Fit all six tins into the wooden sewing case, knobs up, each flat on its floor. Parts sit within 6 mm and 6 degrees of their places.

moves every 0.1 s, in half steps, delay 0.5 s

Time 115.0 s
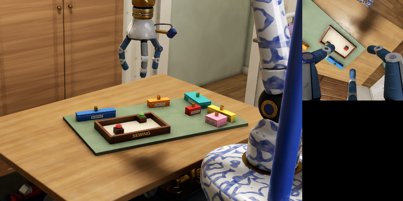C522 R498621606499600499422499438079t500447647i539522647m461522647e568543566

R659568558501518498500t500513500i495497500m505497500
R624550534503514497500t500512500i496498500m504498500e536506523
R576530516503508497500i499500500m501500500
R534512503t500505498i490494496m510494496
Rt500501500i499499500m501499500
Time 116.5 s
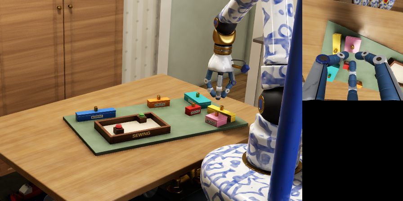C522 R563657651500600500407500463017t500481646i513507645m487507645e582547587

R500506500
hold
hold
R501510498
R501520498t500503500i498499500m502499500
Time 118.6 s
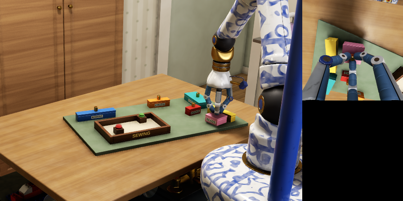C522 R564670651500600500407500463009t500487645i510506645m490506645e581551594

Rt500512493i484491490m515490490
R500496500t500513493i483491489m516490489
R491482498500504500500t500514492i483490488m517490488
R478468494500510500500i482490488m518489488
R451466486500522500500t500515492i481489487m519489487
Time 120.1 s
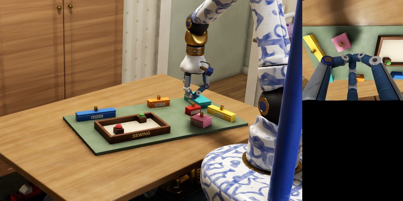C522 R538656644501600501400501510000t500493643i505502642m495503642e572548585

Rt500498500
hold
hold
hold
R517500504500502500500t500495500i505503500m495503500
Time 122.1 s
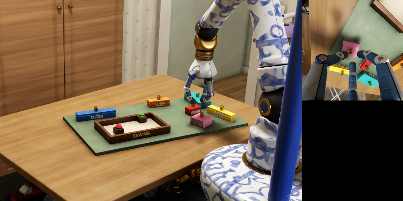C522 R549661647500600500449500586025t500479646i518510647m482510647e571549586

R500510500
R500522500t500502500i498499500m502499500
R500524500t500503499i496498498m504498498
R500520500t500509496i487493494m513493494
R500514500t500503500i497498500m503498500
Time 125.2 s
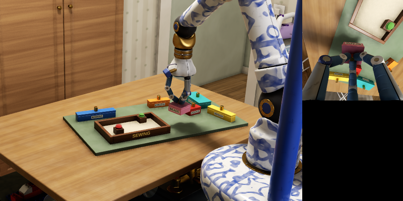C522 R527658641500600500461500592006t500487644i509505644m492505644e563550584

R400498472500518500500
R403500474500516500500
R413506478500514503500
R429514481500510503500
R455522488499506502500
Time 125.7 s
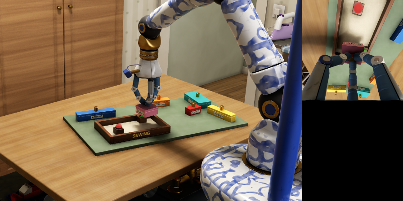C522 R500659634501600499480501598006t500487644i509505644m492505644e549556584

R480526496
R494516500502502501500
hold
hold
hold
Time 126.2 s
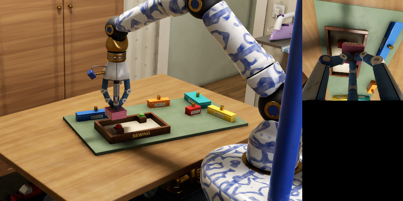C522 R475660628501600498493502600006t500487644i509505644m492505644e535566583

Rt500523485m526483477
hold
R501502498
R500506497500498500500
R500510497
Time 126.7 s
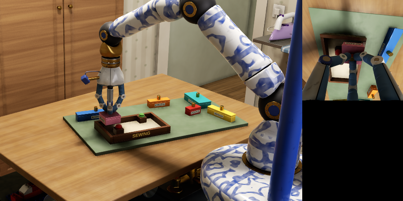C522 R473664627501600499495501600006t500487644i509505644m492505644e533568584

R501514498
R500516500
R498518499
R497518500
R497516500
R497510500
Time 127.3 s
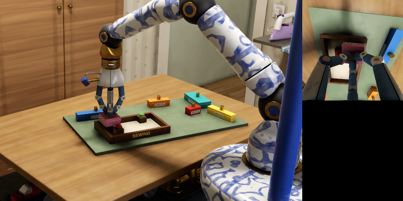C522 R473665627501600499494501600006t500487644i509505644m492505644e532569584

R498504499
hold
hold
R500502500t500517489i479488484m520486484
Rt500506497i492495496m507495496
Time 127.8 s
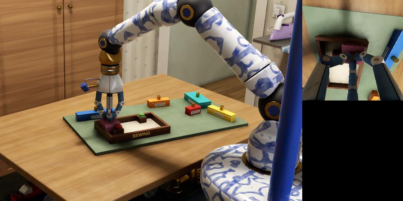C522 R472670627501600499494501600006t500487644i509505644m492505644e531571585

R501502498t500499500i501500500m499500500
Rt500499500i501501500m499501500
Rt500498500i501501500m499501500
R500502500t500498500i501501500m499501500
R500498500
R502478501i501500499m499500499
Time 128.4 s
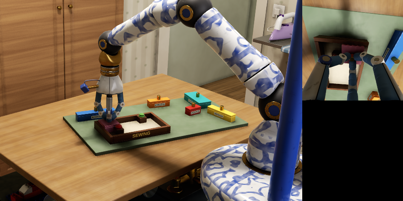C522 R472670627500600499494501600008t500486645i509506644m491505644e531571585

R506460508t500501500
R525460535500504500500t500500501i502501500m498501500
R544470562500506500500t500498501i504502502m496502502
R557482581500508500500t500497501i504502502m495503502
R563492589500510500500t500497501i504502502m496502502
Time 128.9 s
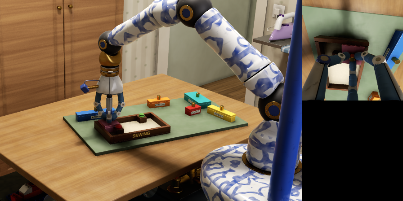C522 R472670627501600499494501600013t500484645i512507645m489507645e531571585

R565500593500510500500t500498501
R566502592500510500500t500498501i502501501m498501501
R566500592503510500500
R566500592503510500500t500499500
R567500593500510500500
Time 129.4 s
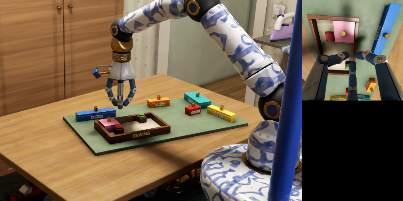C522 R482662641500600499499501600020t500482646i515509645m485509645e536568589

R566502592500508500500
R558504582503508500500
R550506570503506500500
R536512550
R522518532
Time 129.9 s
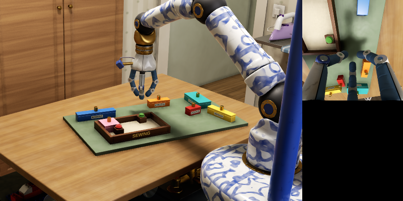C522 R500662666500600499509501600024t500480647i517510646m483510646e542572601

R509512514
hold
R498498499500502500500
hold
R500500500
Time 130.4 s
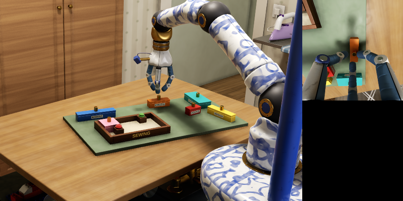C522 R514664684500600499513501599024t500480647i517510646m483510646e548582613

R500502500
R500510500
R497518500t500503500i498499500m502499500
R497522500t500503499i496498499m504498499
R498520499t500509496i488493494m512493494
R500516500t500504500i497498500m503498500
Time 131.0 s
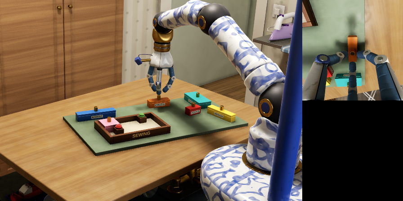C522 R514666685500600499514501599024t500480647i517510646m483510646e548584614

R500510500i498499501m502499501
R500506500t500499501i500500501m500500501
R500504500t500511493i485492490m515491490
Rt500523486i472484478m528484478
Rt500524485i472484477m528484477
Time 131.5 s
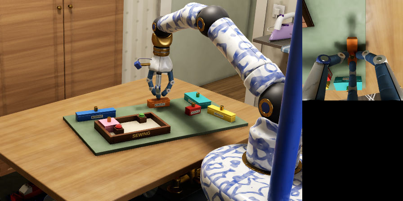C522 R514670685500600499514501599016t500483645i513508645m487508645e548585615

R500490500t500524486i472484478m528484478
R500480500m528484477
R501466498t500523485i472483477m528483477
R501458498
R500470500t500522486i473483478m527483478
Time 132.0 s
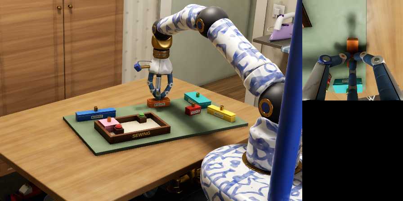C522 R514672685500600499514501599007t500487644i509505644m490506644e547586615

hold
Rt500522487i474484479m527484479
hold
R500496497t500521487i475484480m526485480
R494486489t500520488i476485481m525485481
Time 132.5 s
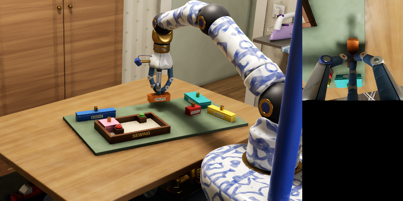C522 R514665685500600500514500599006t500488645i509506644m491506644e548583614

R485478474500498500500i477485482m524486481
R474478451500496500500t500519488m524486482
R460482431500494500500t500519489i477486483
R452488418500492500500i478486483m523486483
R450494414500492500500
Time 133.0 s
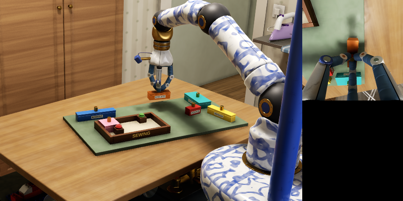C522 R514664685500600499514501599006t500488645i509505644m491506644e548583614

R451498413500492500500
R451500413498492499500
R451500413498492499500
R453500417498492499500
R458500426500492500500i479486484m522487484
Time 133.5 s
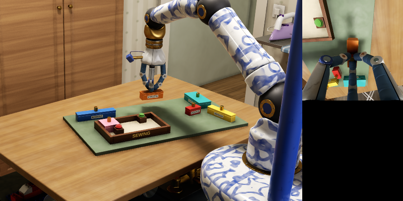C522 R505659671500600500510500599006t500488645i509505644m491506644e546573604

R464504437t500518490
R476512458499498502500
R487518478497498500500
R497514492
hold
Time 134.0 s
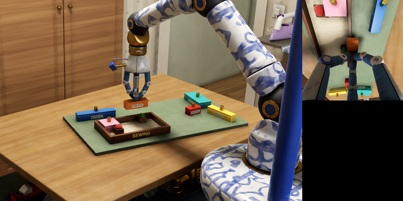C522 R492659647501600500502500600006t500487645i509505644m491506645e542565591

hold
hold
R500500500500502500500i480487485m521487485
R500502500500506500500
R500508500
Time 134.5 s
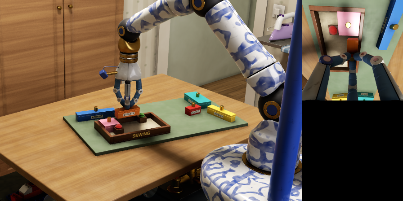C522 R486662638501600499500501600007t500487645i509505644m491505644e539565587

R500516500
R500524500
R500528500
R502526501
R500518503
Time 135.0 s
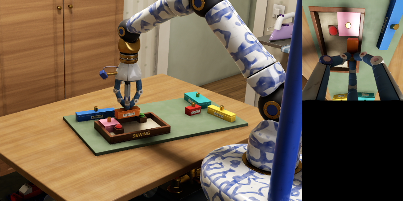C522 R486663637500600499502501600007t500487645i509505644m491505645e539565587

hold
hold
hold
R500502500t500514493i485490490m516490490
Rt500505498i495496497m506496497
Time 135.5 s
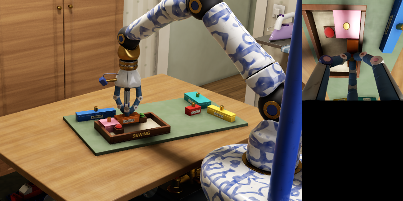C522 R486669638501600499502501600007t500487645i509505644m491505645e537567588

R500502500t500499500i501500500m499500500
Rt500499500i501501500m499501500
Rt500498500i501501500m499501500
Rt500498500i501501500m498501500
Rt500497499i503501499m497501499
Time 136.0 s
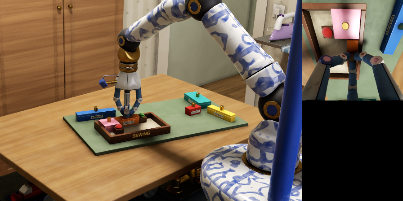C522 R486670638500600499502501600007t500487645i509505645m491505645e537567589

hold
Rt500499500i502501500
R500498500t500499501i502502501m498502501
R503484503500498500500t500498501i503502502m497502502
R509468508502496501500m497502502
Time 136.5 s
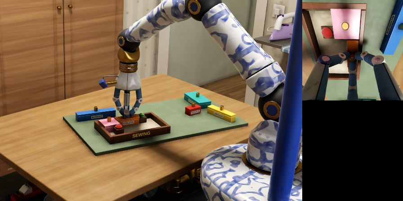C522 R486670638500600499502501600013t500484646i512507645m488507645e537568589

R529458525502492501500i503502501
R550458546500488500500m498501501
R565470559498484499500t500499500
R573484566500480500500
R576494568500478500500
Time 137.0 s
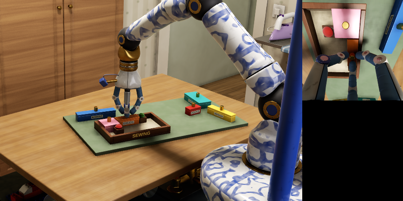C522 R486668638500600499501501600020t500481646i515509646m485509646e537567589

R577498570500476500500
R577500570500476500500
R578500568501476498500
R576500568501476498500
R576500568500476500500
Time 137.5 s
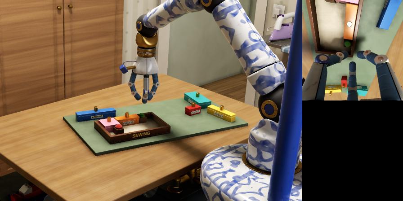C522 R502661652500600500487500599024t500480646i517510646m483510647e546563593

R577500570502476501500
R576500568502476501500
R576500568500478500500
R576502568501480498500
R567508561503484500500
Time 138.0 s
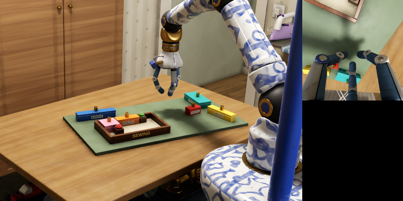C522 R523660671500600500465501594025t500480646i518510646m483510647e555565603

R556512551502488501500
R539518534500492500500
R521524518501494498500
R508518507
hold
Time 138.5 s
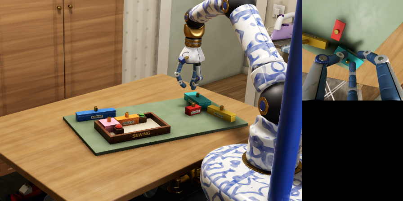C522 R544661689500600500446500584025t500480646i518510646m483510647e565572614

R500500500
hold
R500500500
R500508500
R498518499m502499500
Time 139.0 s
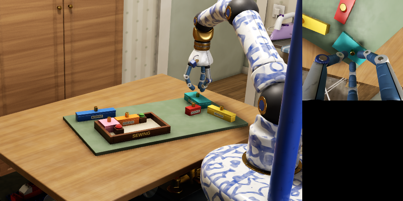C522 R551666696500600500441500581025t500480646i517510646m483510647e569579620

R498520499t500501500i499499500m503498499
R498520499t500507497i490494495m511493494
R500516500t500503501i498498501m503498500
R500510500t500503501i498499501m502499501
R500506500t500501502i500500503m495503503
R500504500t500504501i497498501
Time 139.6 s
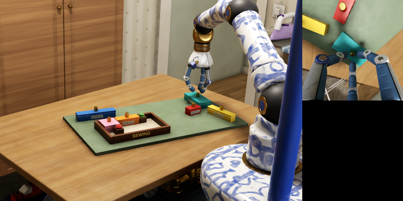C522 R551668695500600500441500581025t500480646i517510646m483510647e569579620

R500502500t500508496i489494494m511494494
Rt500517490i479488485m524487485
R500492500t500513492i483490488m520488488
R500482500t500508496i490494494m512493494
R500468500t500511495i487493492m515491492
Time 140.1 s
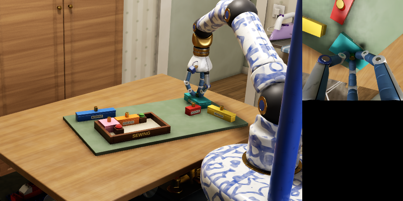C522 R551671695500600500441500581015t500484647i514508647m487507646e569580621

R500458500t500512494i486492491m517491490
R500466500t500514492i484491489m519490488
Ri483491489m519489487
R500498500
hold
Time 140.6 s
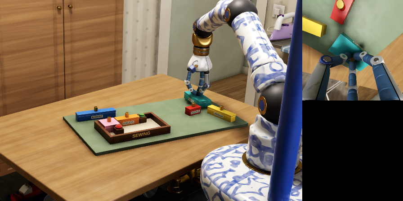C522 R551670696500600500441500581007t500488645i510505645m489506645e569580621

R501498498
R497484495500504500500
R489468488500508500500
R472462468500518500500
R455464445500530500500
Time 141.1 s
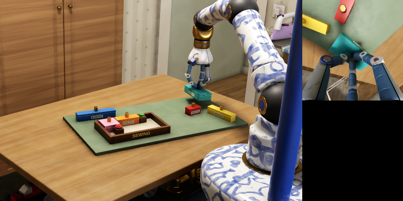C522 R551664696500600500441500581007t500488645i510505645m490506645e569578620

R441474430500540500500
R437486424498546499500t500513493i484491490
R434494421498552499500
R434498421498556499500
R435498422498558499500
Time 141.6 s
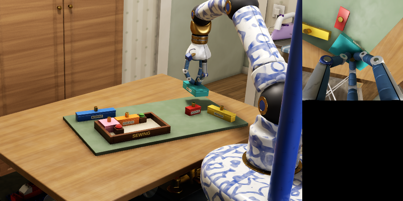C522 R547658691500600500450500586007t500488645i510505645m490506645e568574616

R435498425498558499500
R437500424498558499500
R435500422498558499500
R435498422498558499500
R435498422498556499500
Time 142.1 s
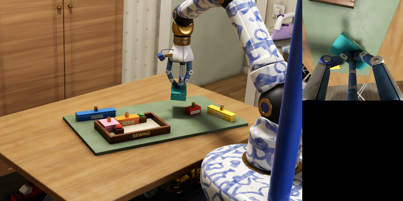C522 R529655670501600500495500600007t500488645i510505645m490506645e559562602

R435500422498552499500i485491490m518488487
R435504422500550500500
R443512432500542500500
R454522444498532499500
R469528465498520499500
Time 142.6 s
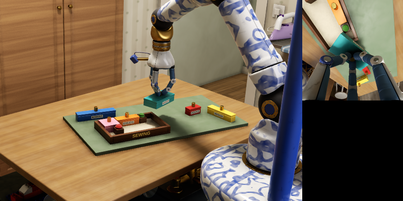C522 R511655649502600499547500588007t500488645i510505645m490506645e550558589

R485528484500510500500
R497518495499504502500
R501508498499502502500
R502500501
hold
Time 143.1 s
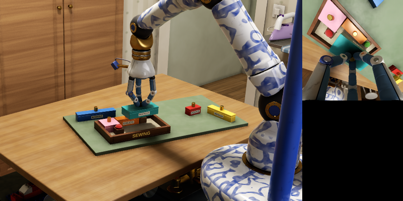C522 R496659631502600498577499564007t500488645i510505645m490505645e543557579

Rt501513493m519488486
hold
R500502500
R498512499
R498520499
R500528500
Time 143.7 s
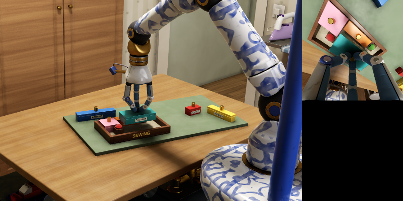C522 R495662630502600498579500561007t500488645i510505645m490505645e541559579

R499530502
R496522502
R496512502
R500506500
Rt501513493i486491491m519487486
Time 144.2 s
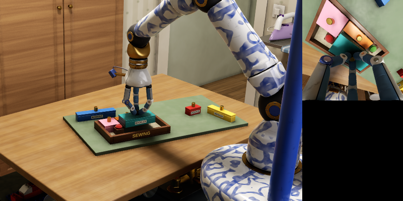C522 R495665630502600498579500561007t500488645i510505645m490505645e540560579

hold
hold
R500500500t501508496i491495495m512492492
R500502500t500501499i498499499m502499499
Rt500499500i501500500m499500500
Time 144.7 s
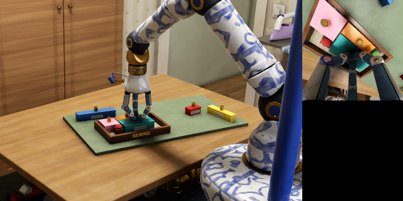C522 R494670630502600498579500561007t500488645i510505645m490505645e538562581

Rt500499500i501501500m499501500
Rt500499500i502501500m499501500
Rt500498500i502501500m498501500
Rt500496500i504502500m497502500
Ri503502500
R502486501i503503500m497502500
R504466501t500498501i502503501m497502501
R528460511500498500500i502502501
R559466527502494501500i502502501
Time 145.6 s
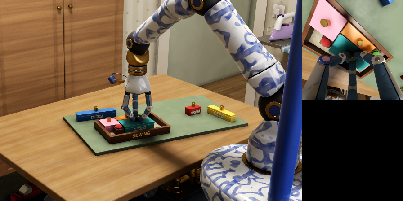C522 R494670630502600498579500561013t500485646i513506645m488507646e538562581

R582478540500492500500
R595490546500490500500m499501500
R600498547500490500500
R602500547500490500500
R602500547500488500500
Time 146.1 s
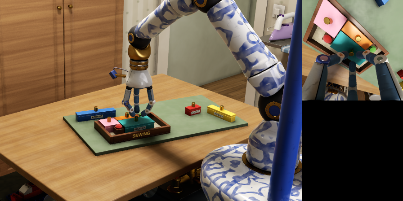C522 R497665631502600498578500562022t500480647i516509646m484509646e541559580

R601500548502488501500
R601500548503490500500
R601500545501490498500
R600500547500490500500
R601500548500490500500
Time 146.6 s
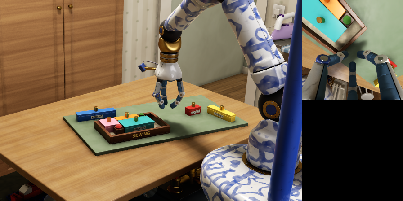C522 R522662643501600498573500569024t500480647i518510646m483510646e553554584

R594502545501492498500
R583506538501492498500
R563512528
R540516519502498501500
R519514509
